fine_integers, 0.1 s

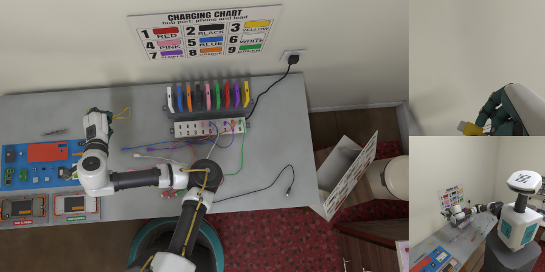R 389 -510 1142, -1 -48 -88, 76 -58 31, 4, tips 19 33 106, 18 59 108, 7 45 63, -10 43 56, -22 42 51. Base. Camera 15 -454 2091, 8 -15 -99, -90 -43 -1
38887,-50958,114240,24325,11089,-2928,437,1898,3270,10620,1809,5946,10806,661,4468,6282,-1015,4302,5623,-2223,4208,5085,0,0,0

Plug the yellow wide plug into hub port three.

33967,-52972,110190,24488,9547,-5179,36,1908,3865,10323,1907,5253,10423,659,4469,6271,-982,4295,5661,-2195,4227,5057,5,0,3
